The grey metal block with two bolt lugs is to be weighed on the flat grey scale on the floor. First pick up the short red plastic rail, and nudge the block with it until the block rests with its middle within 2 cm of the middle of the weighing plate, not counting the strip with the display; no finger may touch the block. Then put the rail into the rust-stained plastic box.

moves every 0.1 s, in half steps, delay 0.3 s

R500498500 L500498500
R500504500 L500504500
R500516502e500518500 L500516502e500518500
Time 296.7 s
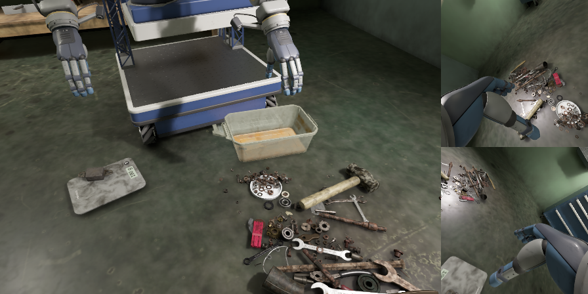C538 R419573403500600500535500406081t513490603i518589604m503590605r489590602e403448445 L532581408500600500465500594081t513510603i518411604m503411605r489410602e523455446

R500532502e500534502 L500532502e500536500
R502544500e500546496 L500546502e500546498
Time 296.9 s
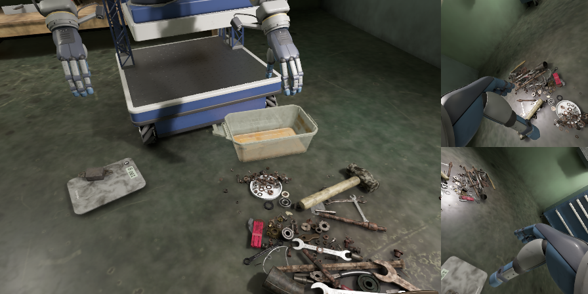C538 R419573403500600500535500406081t513490603i518589604m503590605r489590602e403448445 L532581408500600500465500594081t513510603i518411604m503411605r489410602e523455446

R500548500e499548492 L500548500e502550494
R500546502e498546494 L500546500e502546496
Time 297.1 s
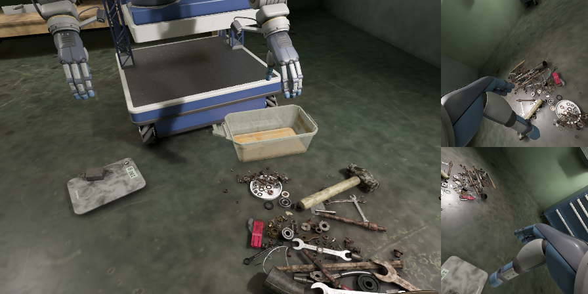C538 R419576403500600500535500406081t513490603i518589604m503590605r489590602e403450445 L532584408500600500465500594081t513510603i518411604m503411605r489410602e523457446

R500540502e500542500 L500538500e500542500
R500534500e502538504 L500534500e498538504
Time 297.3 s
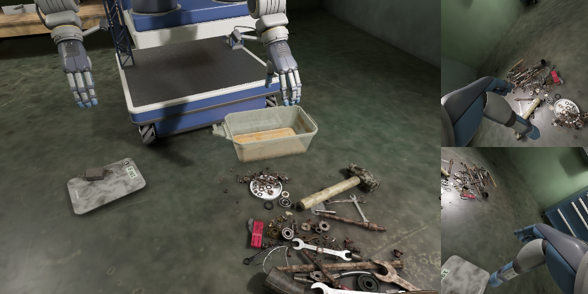C538 R419582403500600500535500406081t513490603i518589604m503590605r489590602e403455444 L532590408500600500465500594081t513510603i518411604m503411605r489410602e523462445

R500524500e503530512 L500526502e497530510
R500510500
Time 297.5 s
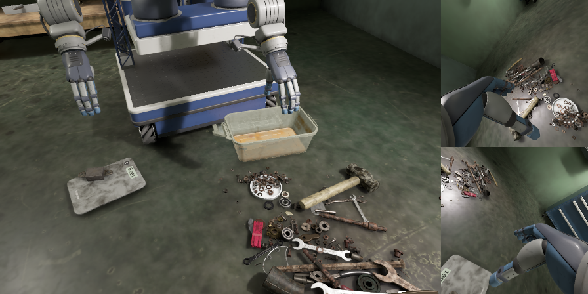C538 R419587403500600500535500406081t513490603i518589604m503590605r489590602e402460444 L532595408500600500465500594081t513510603i518411604m503411605r489410602e523467445

L500500500
hold
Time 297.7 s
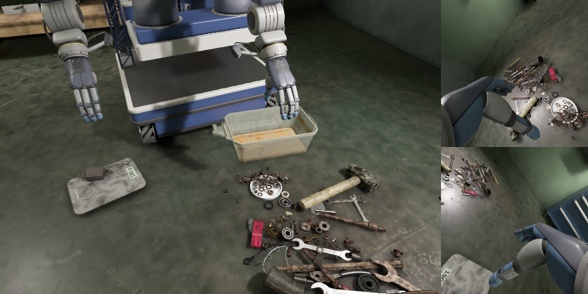C538 R419591403500600500535500406081t513490603i518589604m503590605r489590602e403464444 L532599408500600500465500594081t513510603i518411604m503411605r489410602e523471445

hold
R500500502
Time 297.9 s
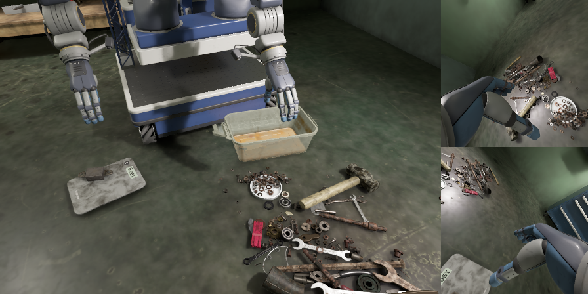C538 R419591403500600500535500406081t513490603i518589604m503590605r489590602e403466445 L532599408500600500465500594081t513510603i518411604m503411605r489410602e523473446

R502500500t500505501i500495501m500494500r500494500
R512504495500498500500t500512501i500488501m500488500r500488500
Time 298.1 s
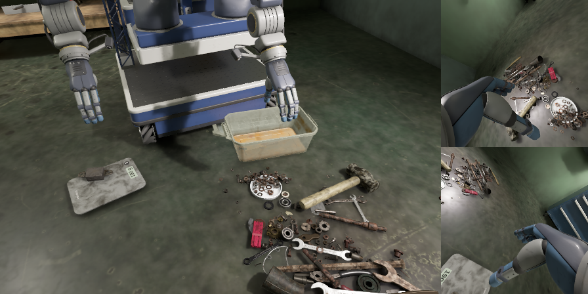C538 R419591403500600500535500406081t513490603i518589604m503590605r489590602e403466445 L532600408500600500465500594081t513510603i518411604m503411605r489410602e523473446

R525510488500496500500i500487501m500488500r500488500
R544520479500492500500t500512500i500489500m500488500r500489500
R562528469500486500500t500509501i500497500m500498500r500495500
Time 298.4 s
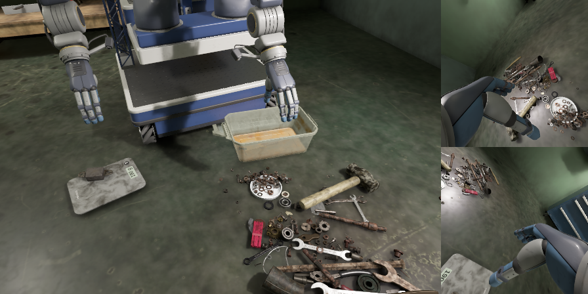C538 R419591403500600500535500406081t513491604i518588605m503588605r489589602e403466445 L532600408500600500465500594081t513510603i518411604m503411605r489410602e523473446

R575534461500482500500t500504500i500497500m500496500r500496500
R583538460498480500500t500511500i500495500m500497500
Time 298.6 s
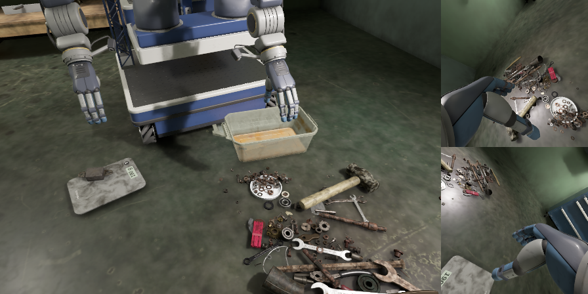C538 R422593402500600500536500407067t513499605i518578606m503579605r490579602e404467442 L532600408500600500465500594081t513510603i518411604m503411605r489410602e523473446

R587538458498478500500t501524496i500487499m500492499
R587538456500476500500t500505500i500497500m500498500
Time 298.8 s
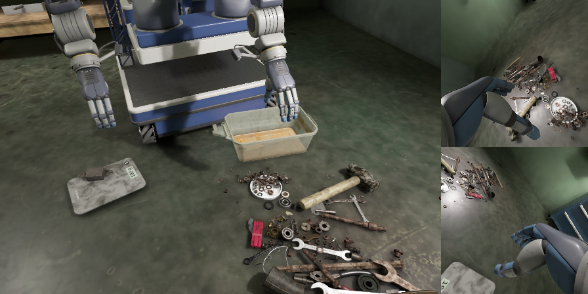C538 R428596398500600500541500409057t513505605i518574606m503575605r490575602e407470437 L532600408500600500465500594081t513510603i518411604m503411605r489410602e523473446

R585538456500474500500t500491500i500504500m500501500
R585538456500472500500
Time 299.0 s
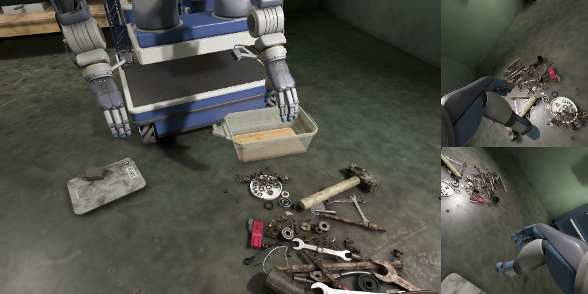C538 R437600394500600500548500412052t513508605i518572606m503574605r490573602e412474429 L532600408500600500465500594081t513510603i518411604m503411605r489410602e523473446

R587538456498472500500
R587538456498472500500
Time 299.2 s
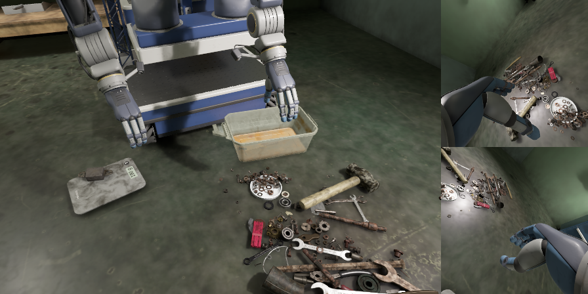C538 R447605389500600500555500417033t513522604i518565605m503570605r490573602e417479423 L532600408500600500465500594081t513510603i518411604m503411605r489410602e523473446

R585538458500472500500
R585538458500472500500
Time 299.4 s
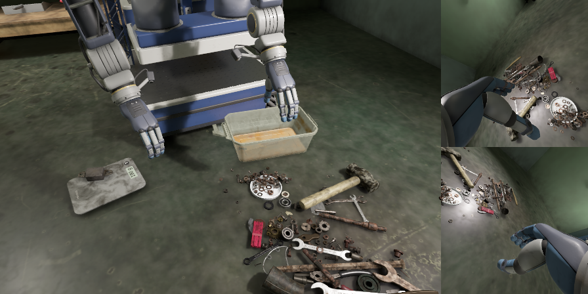C538 R456609384500600500564500423049t513510605i518571606m503572605r490573602e421485418 L532600408500600500465500594081t513510603i518411604m503411605r489410602e523473446

R585540456498472500500
R587540456498472500500
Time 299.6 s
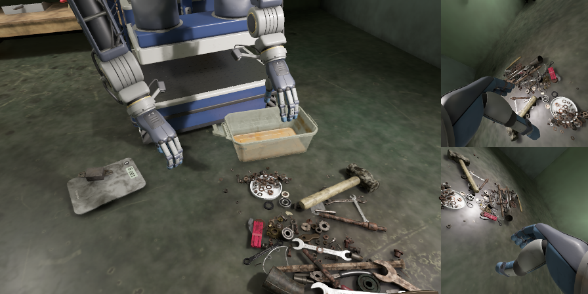C538 R466614379500600500572500431053t513507605i518572605m503572605r490573602e425490413 L532600408500600500465500594081t513510603i518411604m503411605r489410602e523473446

R587540458500472500500
R585540458500472500500
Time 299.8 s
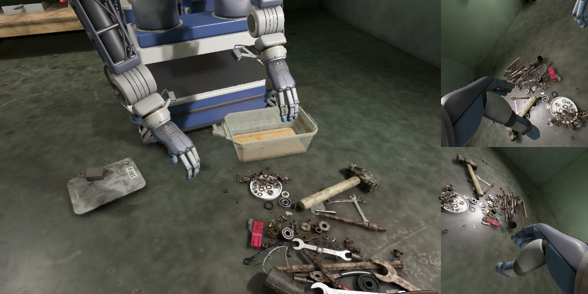C538 R476618374500600500579500439053t513507605i518572605m503572605r490573602e428497410 L532600408500600500465500594081t513510603i518411604m503411605r489410602e523473446

R581542458498476498500
R577546460498478498500
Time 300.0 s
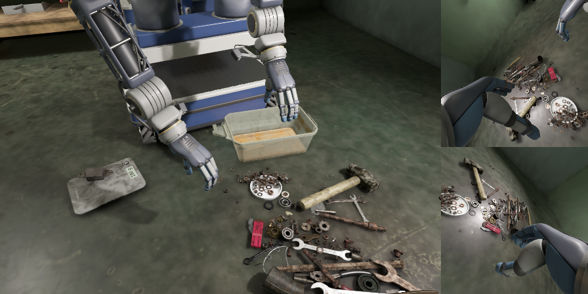C538 R485623370500600500585500448053t513507605i518572605m503572605r490573602e429506407 L532600408500600500465500594081t513510603i518411604m503411605r489410602e523473446

R569554463500478500500
R561560466500480500500
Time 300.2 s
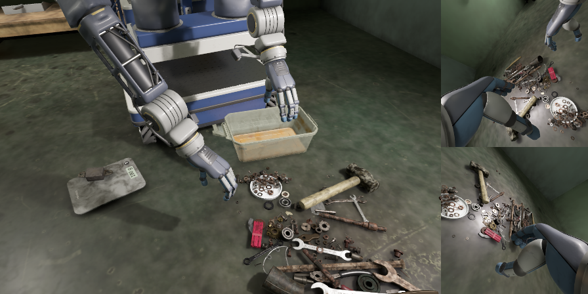C538 R495628365499600500590501457053t513507605i518572605m503572605r490573602e427519404 L532600408500600500465500594081t513510603i518411604m503411605r489410602e523473446

R550564476498484500500
R535564483498488500500
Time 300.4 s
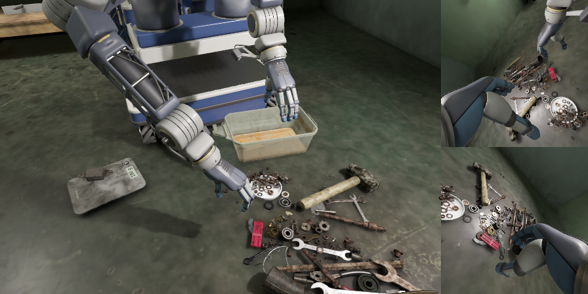C538 R504633360500600500594500465053t513507605i518572605m503572605r490573602e428534404 L532600408500600500465500594081t513510603i518411604m503411605r489410602e523473446

R523550488498492500500
R513532493498494500500
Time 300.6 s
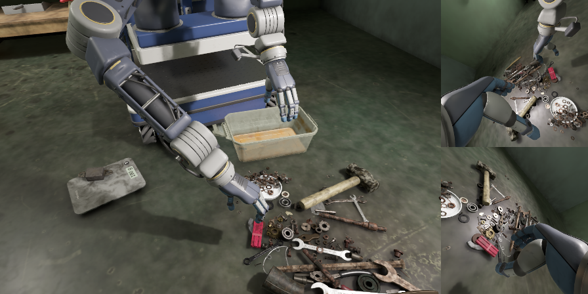C538 R511640357500600501596500473053t513507605i518572605m503572605r490573602e433549405 L532600408500600500465500594081t513510603i518411604m503411605r489410602e523473446

R506514496
hold
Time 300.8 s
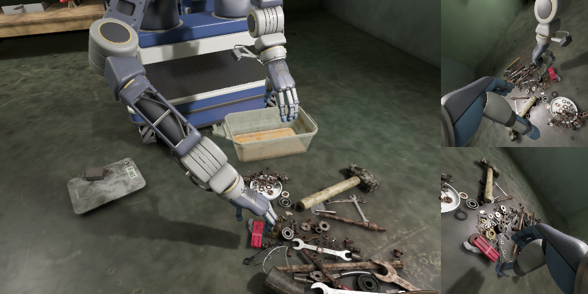C538 R515647355500600500597500477053t513507605i518572605m503572605r490573602e440558407 L532600408500600500465500594081t513510603i518411604m503411605r489410602e523473446

hold
hold
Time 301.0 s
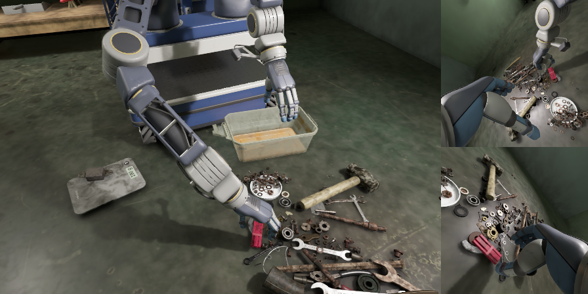C538 R516651354500600500598500480053t513507605i518572605m503572605r490573602e444563408 L532600408500600500465500594081t513510603i518411604m503411605r489410602e523473446

hold
hold
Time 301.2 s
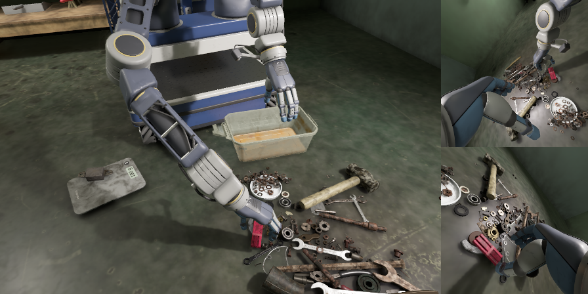C538 R516652354500600500598500480053t513507605i518572605m503572605r490573602e444563409 L532600408500600500465500594081t513510603i518411604m503411605r489410602e523473446

R498496500
hold
R500496498
hold
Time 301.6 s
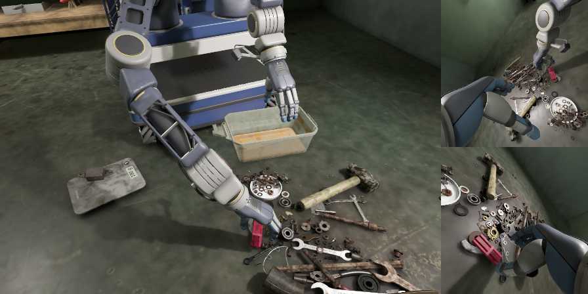C538 R516652354500600500598500480053t513507605i518572605m503572605r490573602e444563408 L532600408500600500465500594081t513510603i518411604m503411605r489410602e523473446

hold
R500506502t500505500i500496500m500495500r500495500
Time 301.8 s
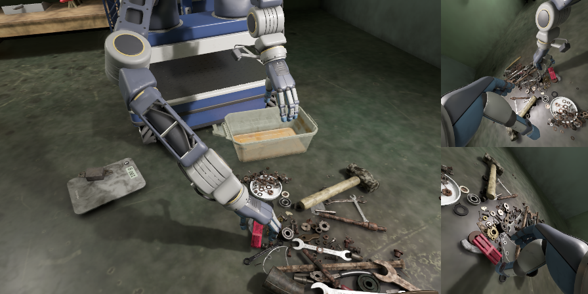C538 R516652354500600500598500480053t513507605i518572605m503572605r490573602e444563408 L532600408500600500465500594081t513510603i518411604m503411605r489410602e523473446

R500516502
R502530504t500505500i500496500m500495500r500495500
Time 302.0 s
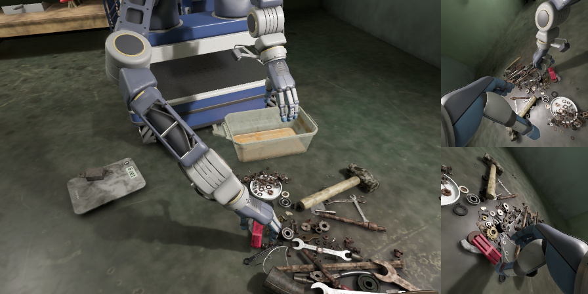C538 R516651354500600500598500480053t513507605i518572605m503572605r490573602e444563408 L532600408500600500465500594081t513510603i518411604m503411605r489410602e523473446

R502540504502500500500t500504500i500495500m500495500r500495500
R502542504t500504500i500495500m500495500r500495500
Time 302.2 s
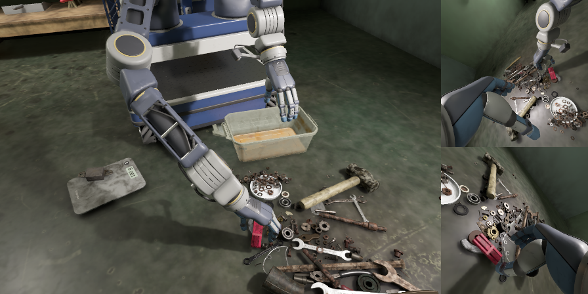C538 R516653354500600500598500480049t513508605i518570605m503570605r490571602e445564409 L532600408500600500465500594081t513510603i518411604m503411605r489410602e523473446

R500538502t500504500i500495500m500495500r500495500
R500530500t500504500i500495500m500495500r500495500
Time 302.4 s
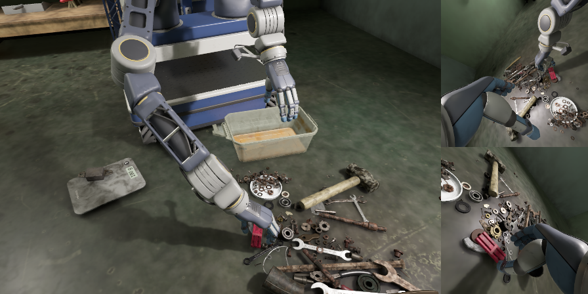C538 R516657354500600500598500480044t513511605i518568605m503567605r490568602e446566410 L532600408500600500465500594081t513510603i518411604m503411605r489410602e523473446

R500520502t500504500i500494500m500495500r500495500e522512508
R500510502t500504500i500494500m500496501r500495500e510502501
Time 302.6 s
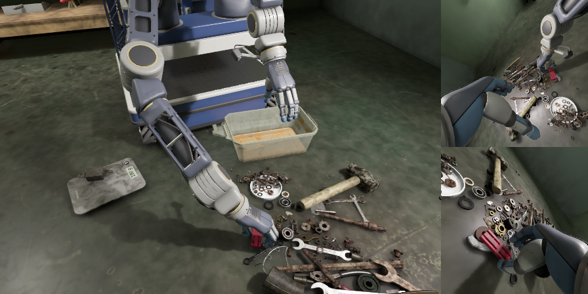C538 R516661354500600501598500480038t513514605i518565606m503564605r490565602e450570412 L532600408500600500465500594081t513510603i518411604m503411605r489410602e523473446

Rt500504500i500494500m500501502r500495500e506502500
Rt500504500i500494500m500504502r500495500
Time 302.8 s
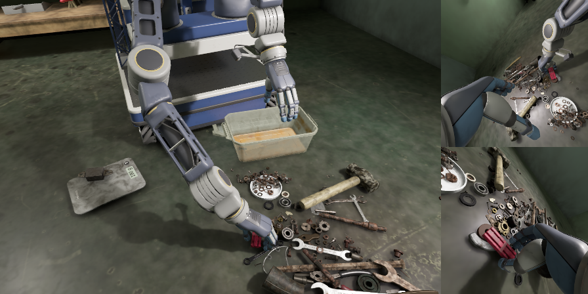C538 R517664354500600501598500480032t513516605i518562606m504559604r490562602e453573413 L532600408500600500465500594081t513510603i518411604m503411605r489410602e523473446

R496506502t500505500i500494500r500495500
R496504502t500501500r500495500
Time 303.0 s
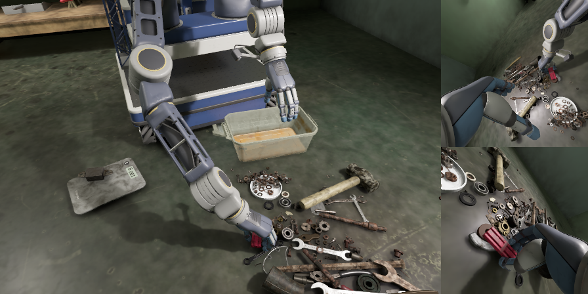C538 R517664354501600500598499480026t513518605i518558606m504556604r490559602e454573413 L532600408500600500465500594081t513510603i518411604m503411605r489410602e523473446

R498492502500502502500t500506498i500496498m499501501
R498474502500504502500t501513496i500493497m499498500
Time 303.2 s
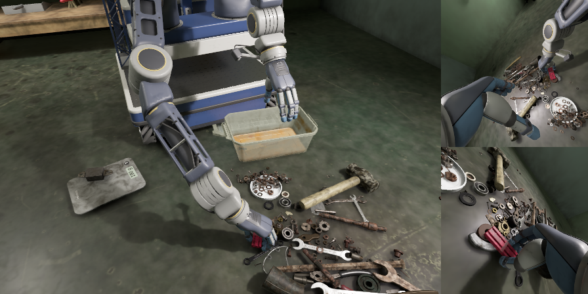C538 R517664354501600500598499480024t513519605i518555606m504556604r490555602e454573413 L532600408500600500465500594081t513510603i518411604m503411605r489410602e523473446

R494448504500510502500t501517495i500493497
R481432511500518502500t501512497i500493498m500498500r500497499
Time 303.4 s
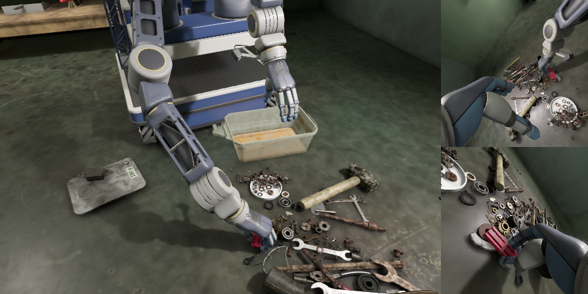C538 R517664354500600500598500480024t513519605i518554606m504557604r490553602e454573413 L532600408500600500465500594081t513510603i518411604m503411605r489410602e523473446

R456440529500524502500i499491498
R430458547500530502500t501513497i499490497m500498500r500496498
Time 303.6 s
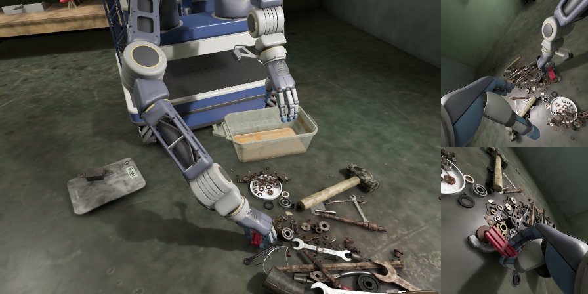C538 R517661354500600500597500478022t513521604i518554605m503556604r489553603e451570412 L532600408500600500465500594081t513510603i518411604m503411605r489410602e523473446

R416476558502536504500t501515496i499489497m500497499
R409490561504538504500t501516496
